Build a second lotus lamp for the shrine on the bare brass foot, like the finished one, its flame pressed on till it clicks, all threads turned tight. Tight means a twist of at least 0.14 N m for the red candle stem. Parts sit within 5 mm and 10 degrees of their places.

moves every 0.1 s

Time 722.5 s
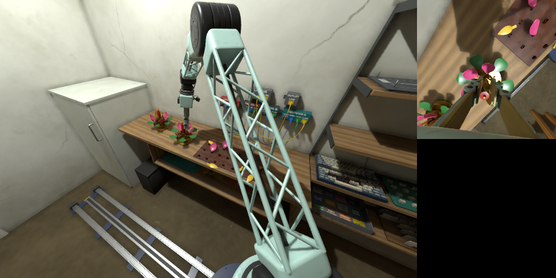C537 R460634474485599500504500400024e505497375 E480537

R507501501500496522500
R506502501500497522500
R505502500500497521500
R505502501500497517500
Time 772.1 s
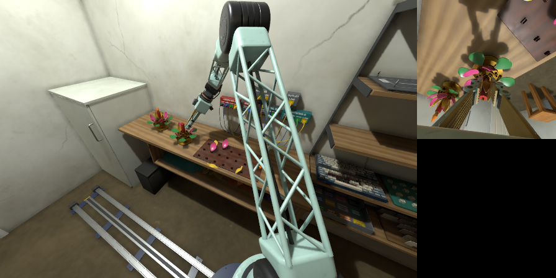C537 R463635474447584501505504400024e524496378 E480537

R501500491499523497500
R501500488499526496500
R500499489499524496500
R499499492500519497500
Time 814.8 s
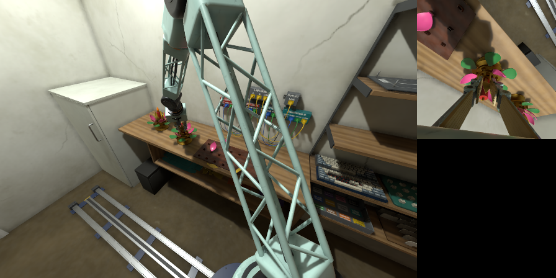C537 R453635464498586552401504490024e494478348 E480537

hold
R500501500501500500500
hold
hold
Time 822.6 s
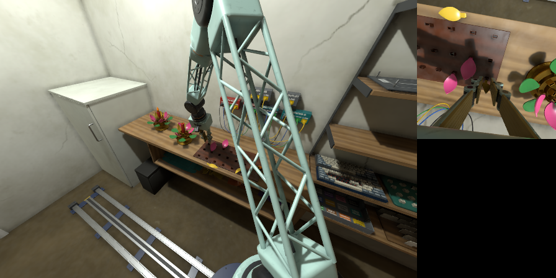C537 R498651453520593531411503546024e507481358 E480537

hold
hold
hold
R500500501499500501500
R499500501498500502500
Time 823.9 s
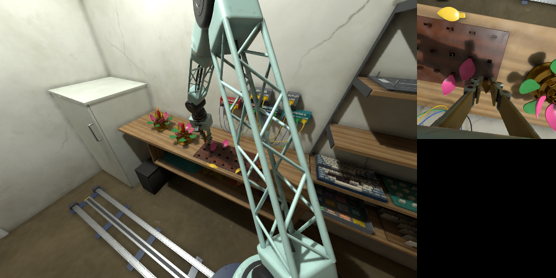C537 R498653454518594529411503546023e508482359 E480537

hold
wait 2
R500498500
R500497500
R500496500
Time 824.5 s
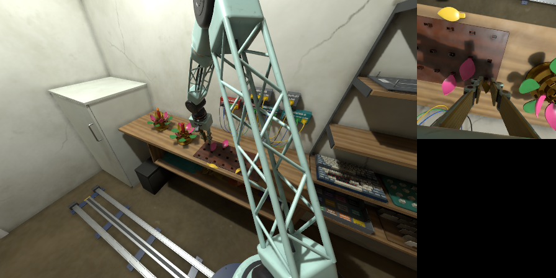C537 R498652454518594529411503546023e508481359 E480537

hold
R500498500
hold
hold
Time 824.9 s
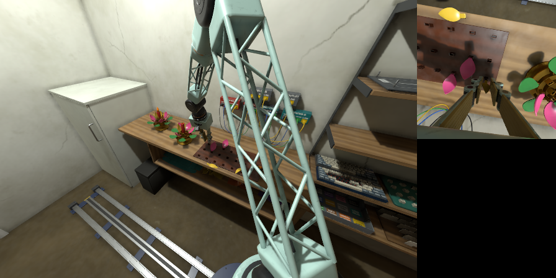C537 R498651454518594529411503546023e508481358 E480537

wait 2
R501501499
R502501498499499499500
R502501498
R501502499499499499500
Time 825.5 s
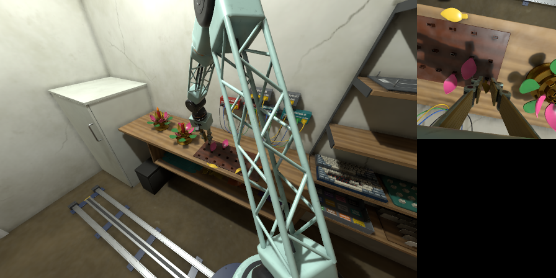C537 R499652453518594528411504545023e508481358 E480537

R500504500
R500505500
R500506500
R500506500
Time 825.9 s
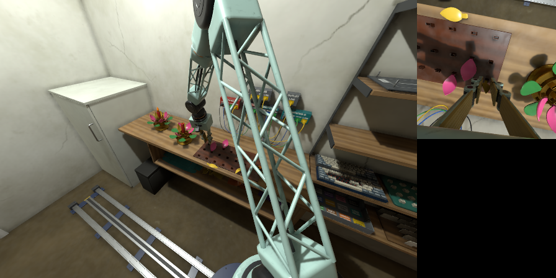C537 R499653453519594528411504545024e508482360 E480537

R500508500
R500508500
R500506501
R500504501
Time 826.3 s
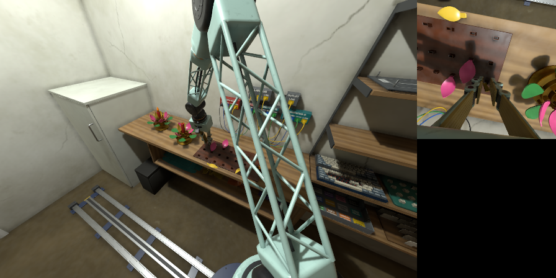C537 R499656453519594528411505545022e507483361 E480537

hold
hold
hold
hold
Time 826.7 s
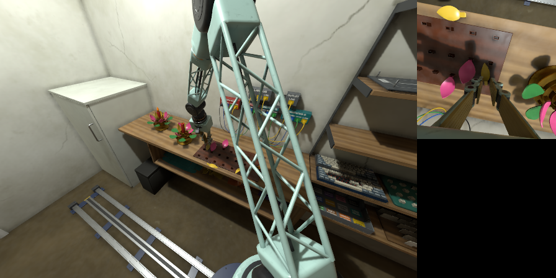C537 R499656453519594528411504545022e507483361 E480537

hold
R500494500
R500487500
R499479499498501501500
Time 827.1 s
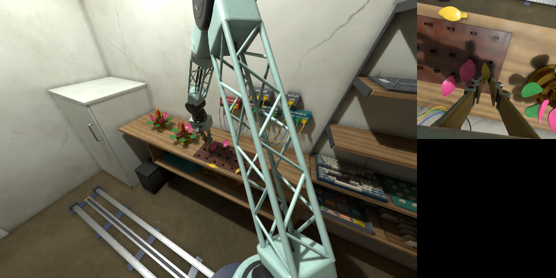C537 R499654453519594528411504545022e508482360 E480537

R498477496495502503540
R497475491492502506540
R494475487489503508540
R490473482486503510532
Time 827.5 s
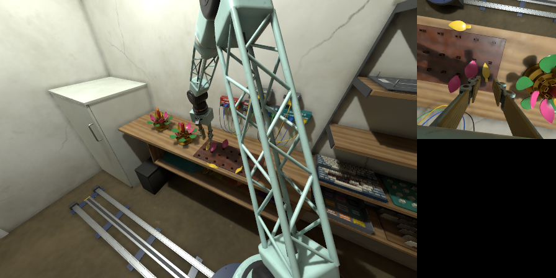C537 R497643450513597519412503547046e512477355 E480537

R487474478483502512500
R488480479486500510500
R489489483491499507500
R493499489495500503500
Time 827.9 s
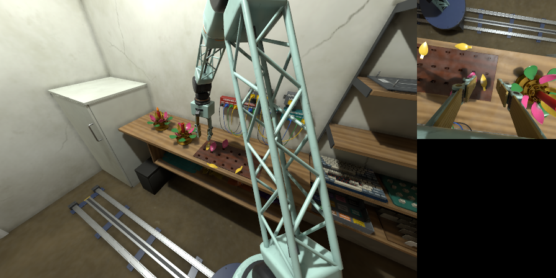C537 R492635442501600502412500548064e517475353 E480537

R498506495
R500508500
R500506500
hold
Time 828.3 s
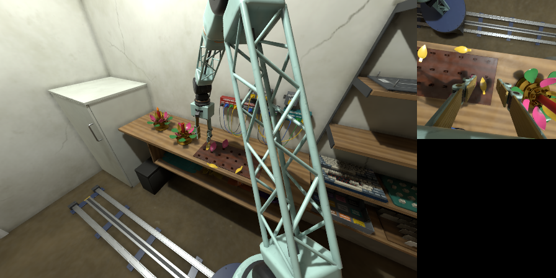C537 R492637441500600500413500548064e516476355 E480537

hold
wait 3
R503499500
R509499501499500500488
R521505501498500501500
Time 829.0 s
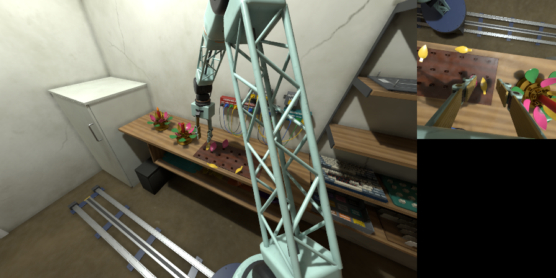C537 R493637441500600500412500548064e517476355 E480537

R532514502497501501500
R537522501497501501500
R534523501497501501500
R521520501
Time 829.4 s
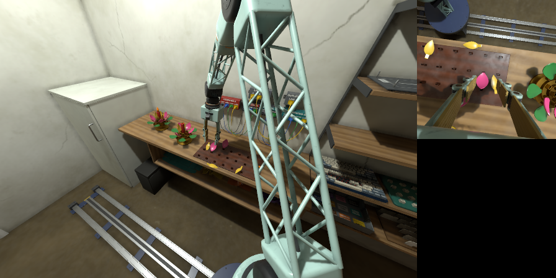C537 R507645441498600495413500549064e525479361 E480537

R510514500
R501509499
R500505499
R499502500
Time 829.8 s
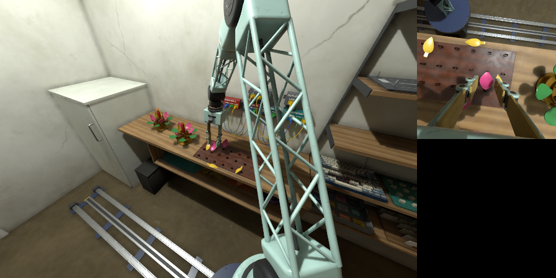C537 R509649441498600495413501550052e526481363 E480537

hold
hold
hold
hold
R500503500
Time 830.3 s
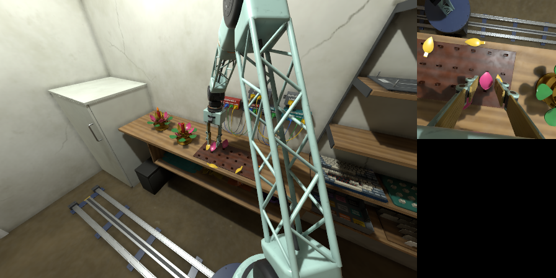C537 R509649441498600495413501549052e525481363 E480537

R501506500500499501500
R501510500
R500512500
R499511500
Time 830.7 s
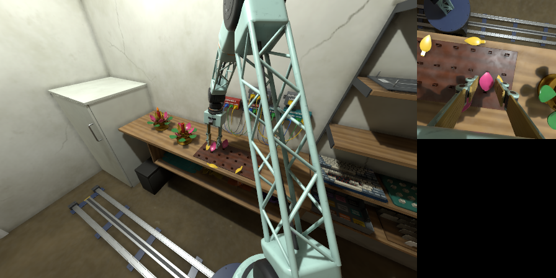C537 R509653441497600495413500549052e525483365 E480537

R500509500
R500506500
R500504500
hold
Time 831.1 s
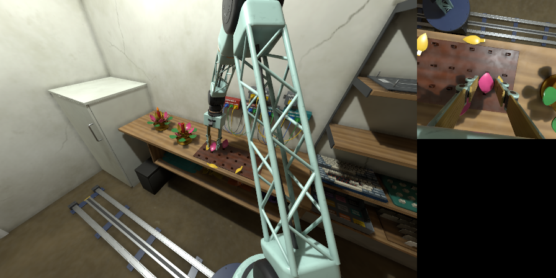C537 R509656441498600495413500549052e525484367 E480537

R500500500500500500482
hold
hold
hold
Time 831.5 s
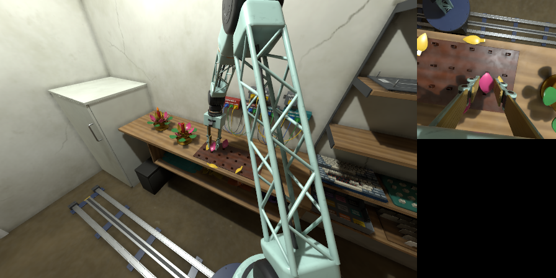C537 R509656441498600495413500549042e525484367 E480537

hold
hold
hold
hold
R500494500500500500496
